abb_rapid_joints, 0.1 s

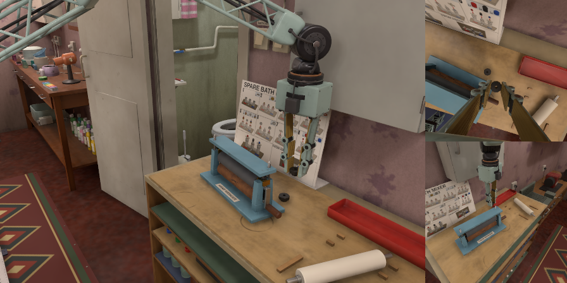R joints 34 57 59 0 64 -43, 870 -561 153, 0 0 -100, 15 -99 0, 30. Torso joints 164. Base. Camera 151 -1112 591, 56 73 -38, 79 -61 0
MoveAbsJ [33.8,57.0,59.1,0.1,64.1,-42.7], vmax, fine, tool0;
g_MoveTo 30.4;
Set_torso [164.2];
Set_base [0.0,0.0,0.0];

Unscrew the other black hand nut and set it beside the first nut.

MoveAbsJ [33.8,58.8,58.6,0.1,62.3,-23.6], vmax, fine, tool0;
g_MoveTo 0.0;
